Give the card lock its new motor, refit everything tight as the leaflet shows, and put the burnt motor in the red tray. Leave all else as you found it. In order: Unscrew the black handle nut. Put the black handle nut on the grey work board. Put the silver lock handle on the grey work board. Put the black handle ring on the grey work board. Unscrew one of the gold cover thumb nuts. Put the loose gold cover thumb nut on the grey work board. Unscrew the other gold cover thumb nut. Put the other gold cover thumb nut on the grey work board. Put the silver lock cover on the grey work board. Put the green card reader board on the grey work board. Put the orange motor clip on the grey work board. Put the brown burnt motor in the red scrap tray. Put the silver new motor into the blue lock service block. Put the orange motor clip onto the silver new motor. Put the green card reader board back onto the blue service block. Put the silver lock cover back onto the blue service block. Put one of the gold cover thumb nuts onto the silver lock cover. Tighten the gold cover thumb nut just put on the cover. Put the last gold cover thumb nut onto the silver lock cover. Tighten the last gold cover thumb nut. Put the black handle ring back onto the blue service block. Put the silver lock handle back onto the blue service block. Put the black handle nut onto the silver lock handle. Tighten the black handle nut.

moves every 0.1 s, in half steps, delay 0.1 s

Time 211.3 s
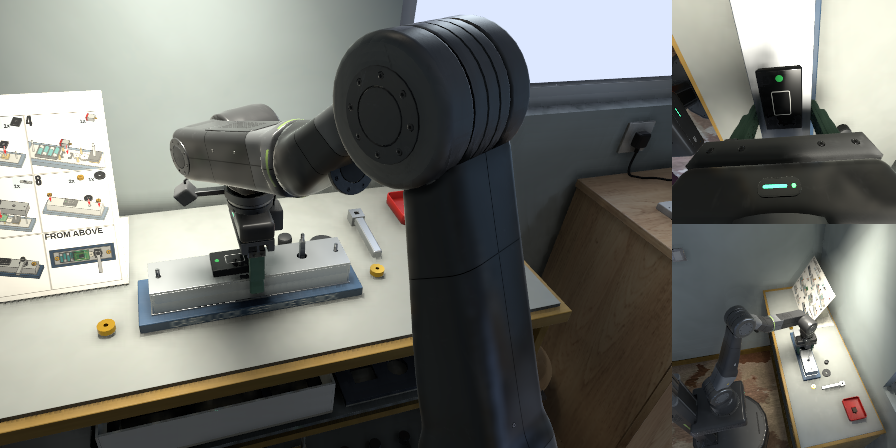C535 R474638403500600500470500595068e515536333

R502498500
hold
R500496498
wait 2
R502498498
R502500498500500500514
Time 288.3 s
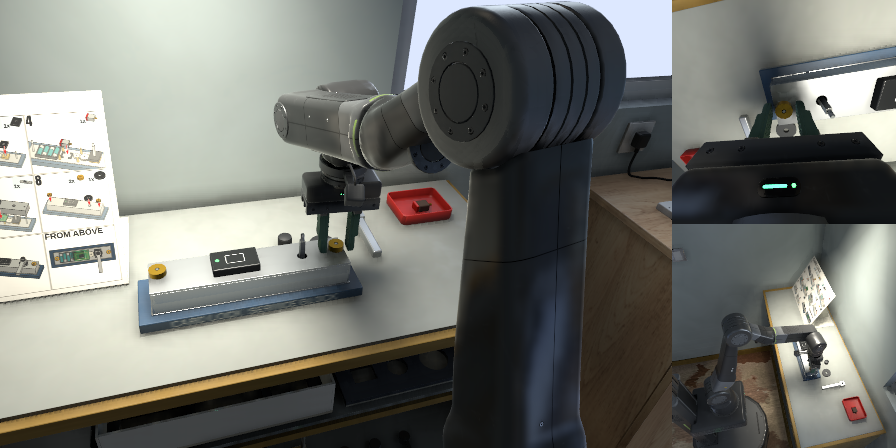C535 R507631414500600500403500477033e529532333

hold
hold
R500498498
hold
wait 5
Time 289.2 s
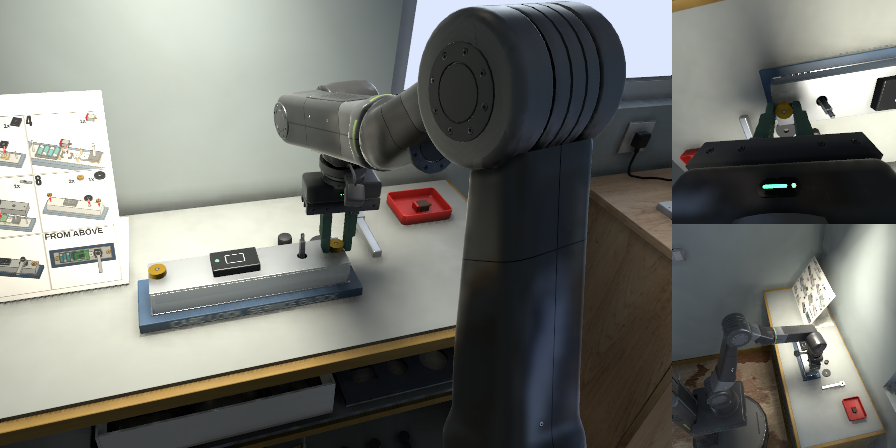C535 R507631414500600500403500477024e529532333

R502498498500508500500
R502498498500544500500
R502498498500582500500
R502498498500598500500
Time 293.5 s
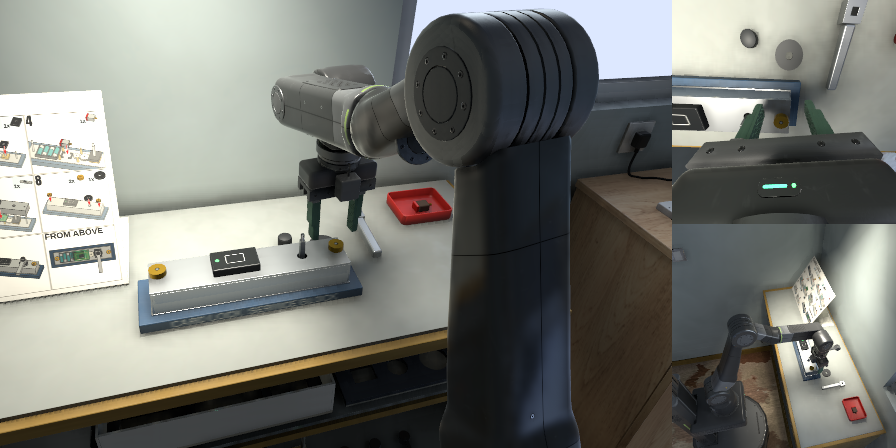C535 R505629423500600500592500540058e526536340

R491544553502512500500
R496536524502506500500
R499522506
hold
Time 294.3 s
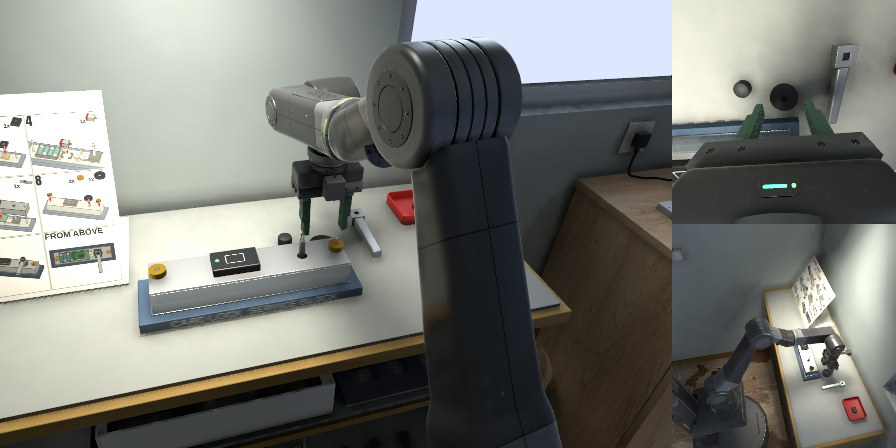C535 R502639436500600500595500531058e522544353

R500532498500502500500
R500532498
R500526498
R500518498
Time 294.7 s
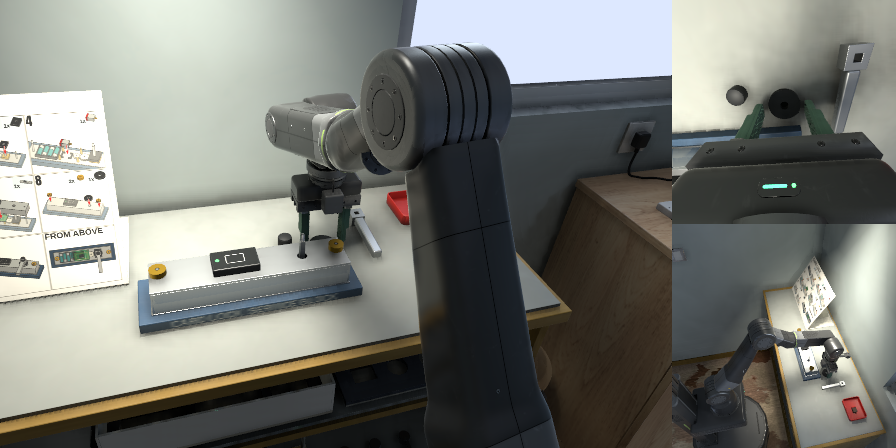C535 R502646436500600500595500530058e521546355

R500508498
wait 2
R500498498500500500460
R500498498500500500460
R500498498500500500460
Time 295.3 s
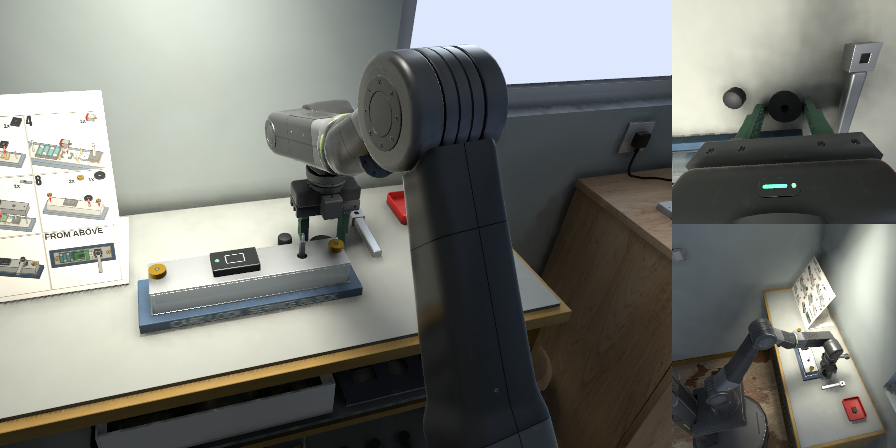C535 R502648436500600500595500530058e520546355

hold
R502498498500500502460
R502498498500500502490
R502498498500500500490
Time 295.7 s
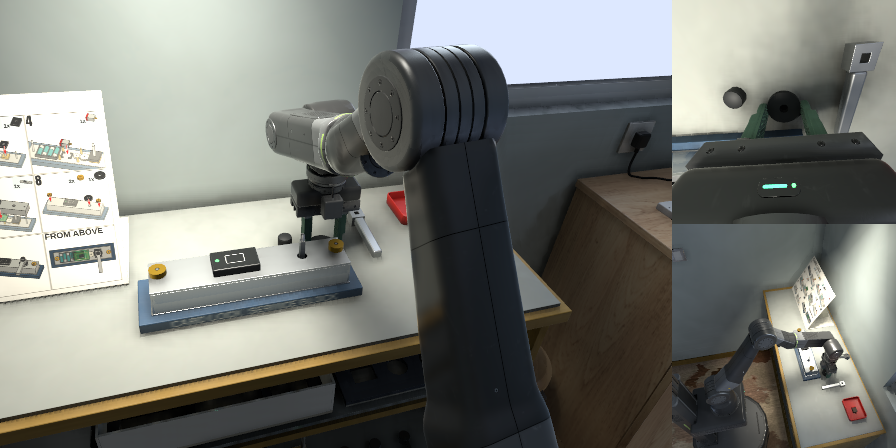C535 R502647436500600500595500530047e521546355

R500500498500500500490
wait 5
R500478500
R500456498
R500438496
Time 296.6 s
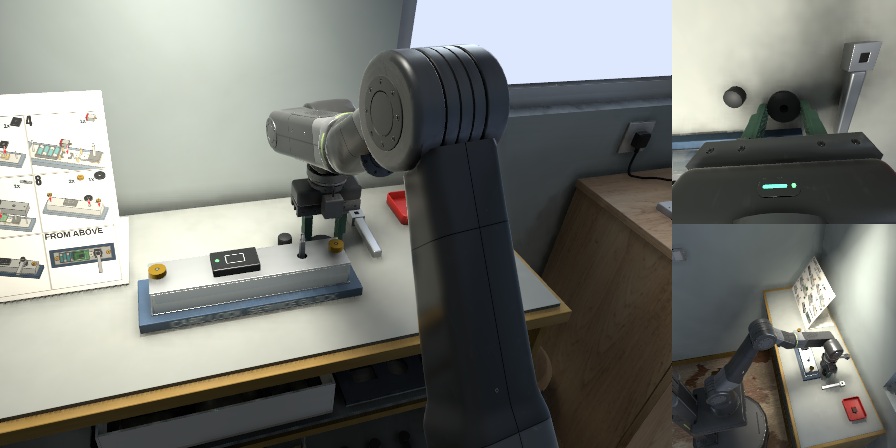C535 R502645436500600500595500530047e521545354

R499430494
R493422471
R483416446
R476420421
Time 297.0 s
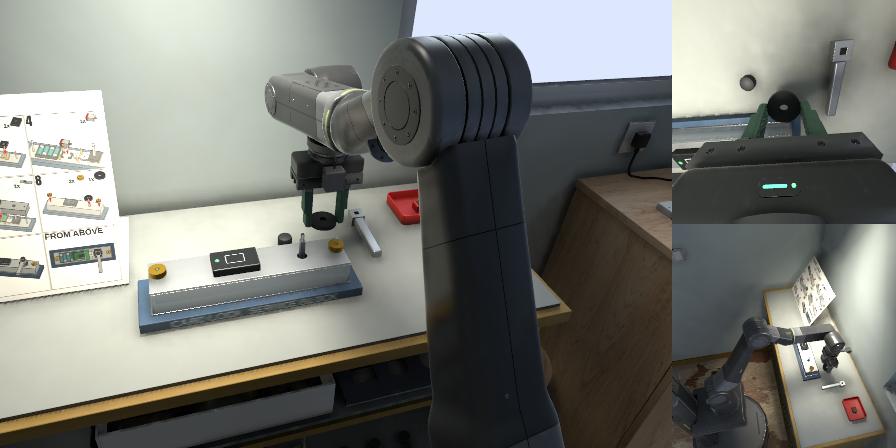C535 R500629431500600500595500530047e524539345

R473436409
R473462413500500500500
R477486425
R487506454
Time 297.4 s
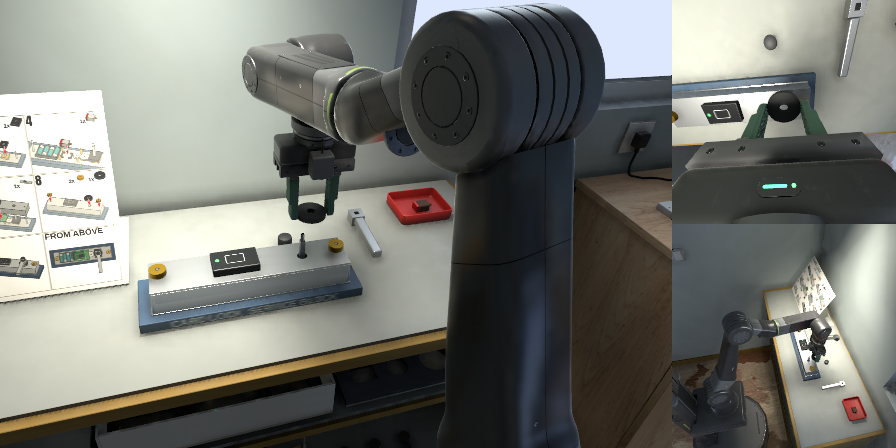C535 R495618415500600501595500530047e526532332

R496516481
R500514496
R500504498
hold
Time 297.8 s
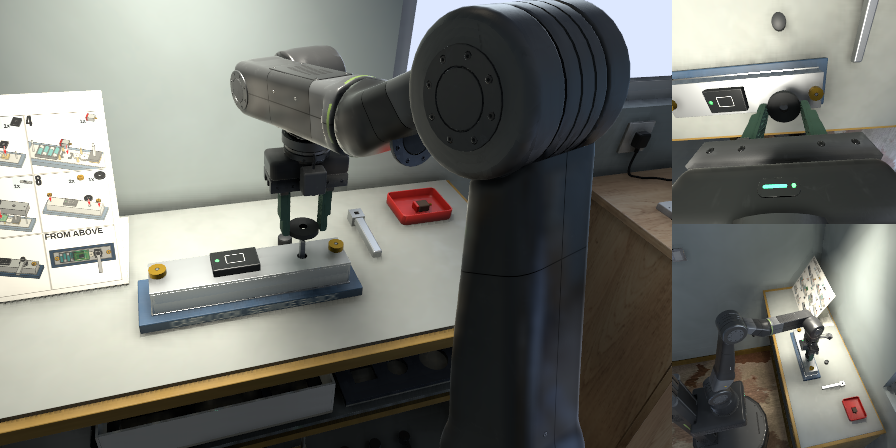C535 R493620409500600500595500530047e527531328

hold
hold
R502502498
R502508498
R500510498
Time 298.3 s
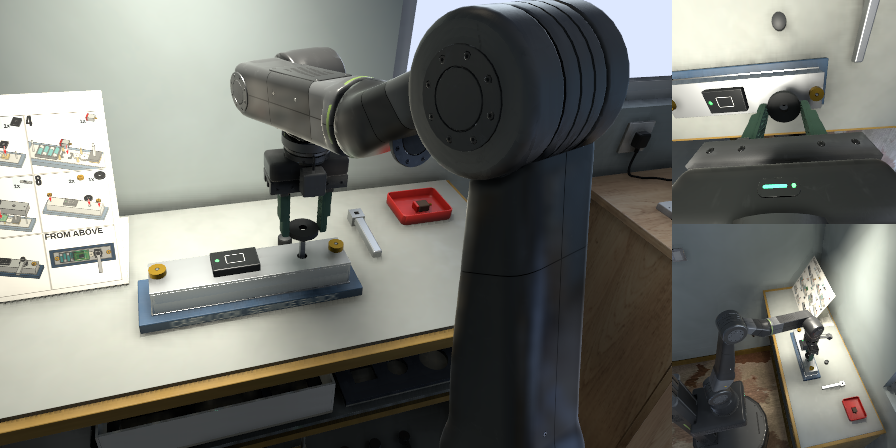C535 R493620409500600500595500530047e527531328

R500510498
R502510498
R502510498
R500510500
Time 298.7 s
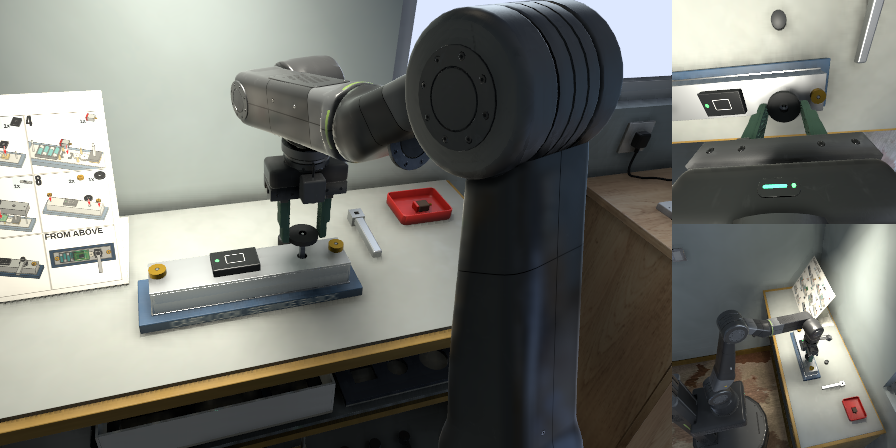C535 R493623409500600500595500530047e526531329

R500508500
R502508498
R502510498
R502510498
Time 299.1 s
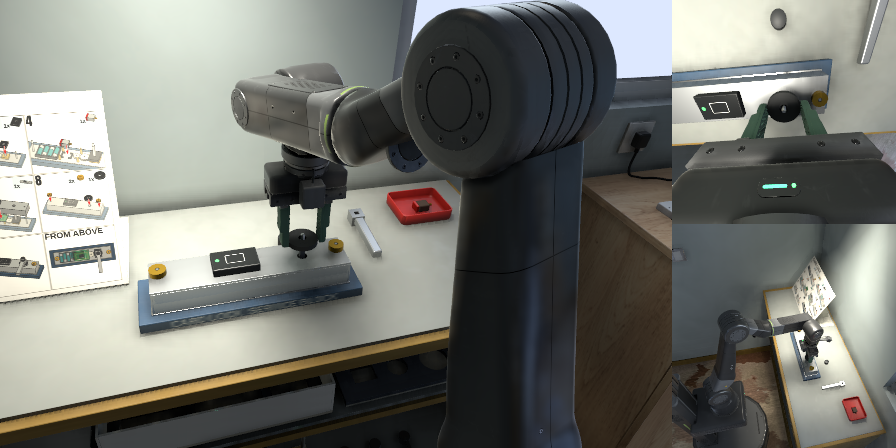C535 R493626409500600500595500530047e526532330

R500510498
R500510498
R500510498
R502508498
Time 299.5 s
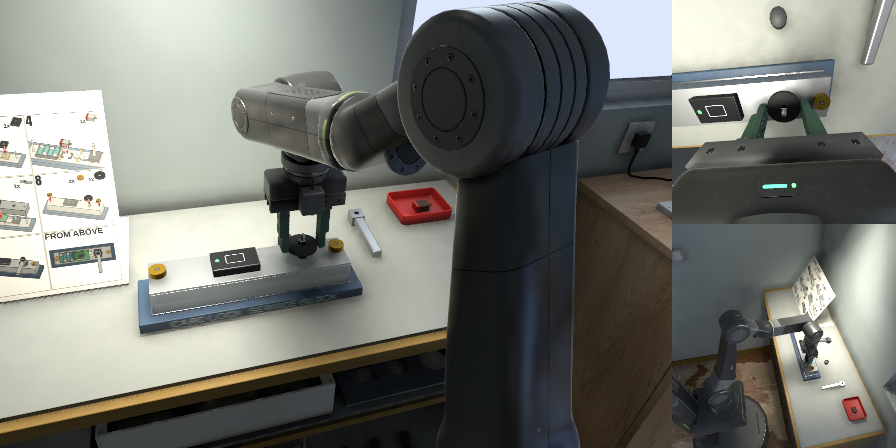C535 R493628409500600500595500530047e525532330

R502508498
R502510498
R500510498
R500510498
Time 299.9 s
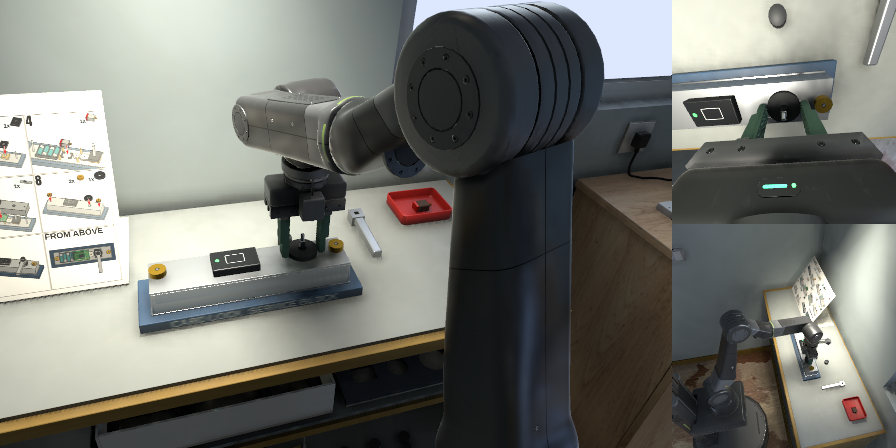C535 R493631409500600500595500530047e525533331

R502508498
hold
hold
R500498498
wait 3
R502498498500500500510
R502498498500500500509
hold
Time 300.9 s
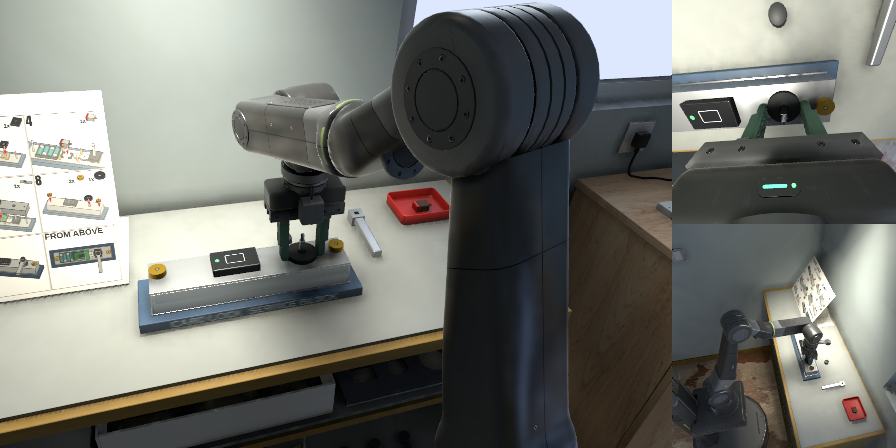C535 R493632409500600500595500530047e524533332

hold
R500486498
R500464498
R509448511
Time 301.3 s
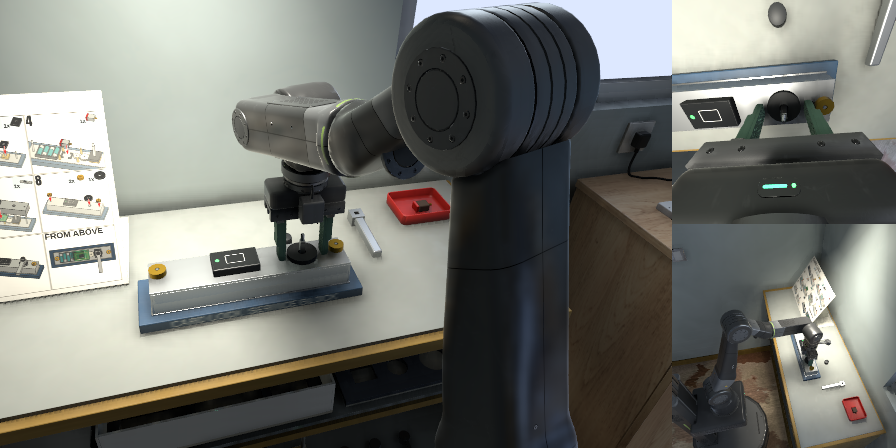C535 R493631409500600500595500530057e525532331

R519440534502500500500
R532452562
R546476585504500500500
R556502602
